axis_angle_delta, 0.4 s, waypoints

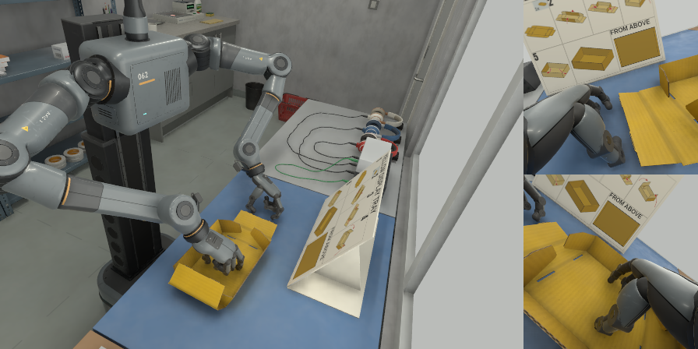R 509 -208 836, -3 11 -99, 98 22 -1, 46, tips 17 4 123, 27 89 124, 6 44 75, -13 41 67. L 498 42 828, 8 -37 -93, -98 -22 1, 34, tips 17 -11 112, 27 -81 113, 6 -44 75, -13 -40 67. Camera 829 -698 1541, -36 75 -56, 87 49 10

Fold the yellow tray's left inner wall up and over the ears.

right position: -0.1 0.2 -1.6; rotation: 0.60 -0.16 -0.78 1.8; gripper: 3.2; thumb: 0.8 1.1 0.1; index: 0.0 -0.1 0.0; middle: 0.0 0.0 0.0; ring: 0.0 -0.1 0.0
left position: 0.9 -2.6 0.4; rotation: 0.75 0.62 0.24 0.2; gripper: 3.5; thumb: 0.0 0.0 0.0; index: 0.0 -0.1 0.0; middle: 0.0 0.0 0.0; ring: 0.0 0.0 0.0
